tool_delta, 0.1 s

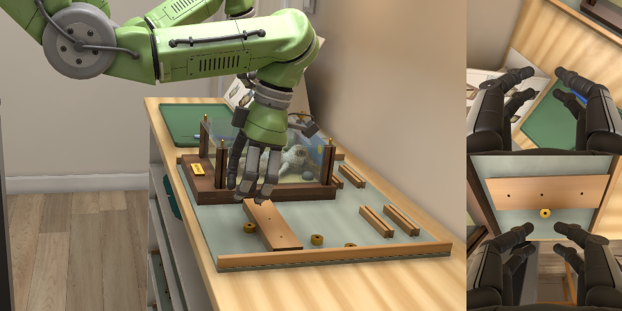R 45 368 854, -19 98 -3, 23 1 -97, 27, tips 19 -22 147, 18 21 146, -18 21 146, -18 -22 147. L 98 288 1326, 40 91 15, -64 39 -66, 28, tips 19 22 147, 18 -22 146, -18 -22 147, -18 22 147. Base. Camera 455, 2 34 94, 100 -7 0

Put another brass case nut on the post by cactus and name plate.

R497504512499499500499t500500500i500500500m500500500r500500500 L500500500500500500499i500500500m500500500r500500500 B500500500
